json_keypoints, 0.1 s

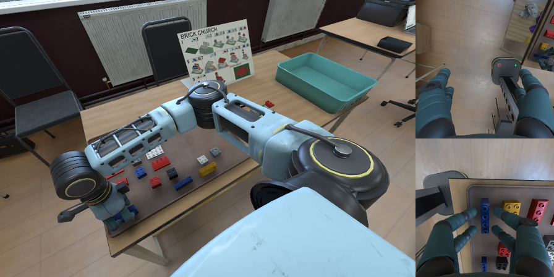R 385 19 52, 0 0 -100, 98 -17 0, 26, tips 18 -21 131, 19 22 131, -19 20 131, -19 -23 131. L 397 340 314, 0 0 -100, 0 -100 0, 112, tips 19 66 131, 19 -66 131, -19 -66 131, -19 66 131. Head -44 50. Camera 109 -52 557, 46 -45 -77, -70 -72 0
{"right": {"points": [385.6, 18.7, 171.6, 362.4, 22.5, 51.7, 407.9, 14.5, 51.5], "thumb": [18.2, -20.9, 130.8], "index": [18.6, 21.6, 130.9], "middle": [-18.6, 19.9, 131.1], "ring": [-18.6, -22.6, 130.5]}, "left": {"points": [397.1, 339.7, 434.1, 396.9, 273.7, 314.1, 396.9, 405.4, 314.0], "thumb": [18.6, 66.1, 131.0], "index": [18.6, -66.1, 131.0], "middle": [-18.6, -66.1, 131.0], "ring": [-18.6, 66.1, 131.0]}, "head": [-0.769, 0.873]}

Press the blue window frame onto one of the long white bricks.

{"right": {"points": [385.5, 19.2, 166.1, 366.4, 22.4, 46.2, 403.9, 15.8, 46.1], "thumb": [18.2, -16.8, 130.8], "index": [18.6, 17.6, 130.9], "middle": [-18.6, 14.9, 131.1], "ring": [-18.6, -18.6, 130.5]}, "left": {"points": [397.2, 339.8, 434.0, 397.0, 273.8, 314.1, 396.9, 405.5, 313.9]}}
